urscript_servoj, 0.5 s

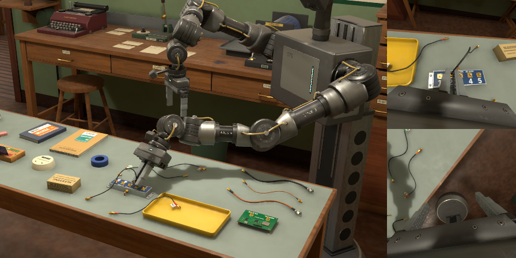R joints 116 11 -110 81 -79 27 158, 575 -124 153, 0 0 -100, 0 -100 0, 110. L joints 62 -6 -39 43 21 -70 35, 831 140 39, 67 30 -68, 40 -92 -1, 7. Torso joints 612. Camera 1331 1505 849, -42 -82 -40, -89 45 2
servoj([2.0239, 0.1911, -1.9252, 1.4127, -1.3862, 0.4792, 2.7571]) # right
rq_move(0) # right
servoj([1.0855, -0.1073, -0.6831, 0.7541, 0.3699, -1.2255, 0.6159]) # left
rq_move(238) # left
set_torso([0.612])

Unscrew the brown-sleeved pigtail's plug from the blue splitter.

servoj([2.0238, 0.1917, -1.9249, 1.4135, -1.3865, 0.4791, 2.7580]) # right
servoj([1.0601, -0.0920, -0.6429, 0.8110, 0.3490, -1.2216, 0.5847]) # left
rq_move(203) # left
